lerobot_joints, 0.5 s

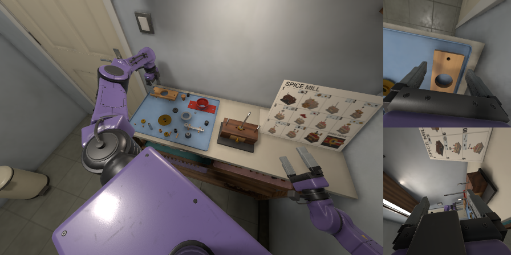R joints 102 71 39 124 96 -41 -93, 490 -147 179, 67 74 0, 0 0 -100, 94. L joints 91 65 60 39 -41 -87 -71, 482 682 69, 0 0 -100, 92 39 0, 94. Torso joints 811. Base. Head 40 58. Camera 103 44 662, 41 34 -85, 64 -77 0
{"right_j1.pos": 102.0, "right_j2.pos": 71.5, "right_j3.pos": 39.1, "right_j4.pos": 124.1, "right_j5.pos": 95.8, "right_j6.pos": -41.0, "right_j7.pos": -92.8, "right_grip.pos": 100, "left_j1.pos": 91.4, "left_j2.pos": 65.1, "left_j3.pos": 60.0, "left_j4.pos": 39.0, "left_j5.pos": -41.4, "left_j6.pos": -86.7, "left_j7.pos": -71.4, "left_grip.pos": 100, "t1.pos": 810.6, "forward.pos": 0.0, "left.pos": 0.0, "turn_left.pos": 0.0, "pan.pos": 39.9, "tilt.pos": 57.9}

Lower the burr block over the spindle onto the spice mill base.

{"right_j1.pos": 102.1, "right_j2.pos": 71.5, "right_j3.pos": 39.1, "right_j4.pos": 124.1, "right_j5.pos": 95.7, "right_j6.pos": -41.0, "right_j7.pos": -92.8, "right_grip.pos": 100, "left_j1.pos": 84.2, "left_j2.pos": 61.2, "left_j3.pos": 60.1, "left_j4.pos": 33.1, "left_j5.pos": -37.6, "left_j6.pos": -82.0, "left_j7.pos": -76.1, "left_grip.pos": 100, "t1.pos": 810.6, "forward.pos": 0.0, "left.pos": 0.0, "turn_left.pos": 0.0, "pan.pos": 39.9, "tilt.pos": 57.9}
